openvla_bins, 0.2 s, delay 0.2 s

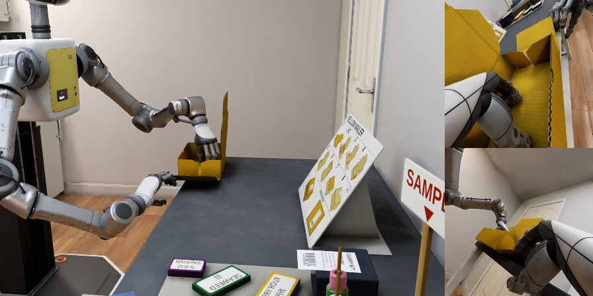R -190 146 1459, 46 27 85, 24 -95 17, 49, tips 13 18 134, 24 83 136, 6 83 135, -11 83 131. L -70 54 1727, 1 97 26, -51 -22 83, 64, tips 12 -10 134, 25 -90 135, 7 -90 135, -11 -93 131. Base. Camera 1275, -1 -97 -26

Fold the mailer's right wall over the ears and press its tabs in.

129 114 126 119 103 125 120 128 128 128 128 128 128 128 128 128 128 128 128 128 128 128 128 128 128 138 128 132 128 128 125 129 128 127 128 128 128 128 128 128 128
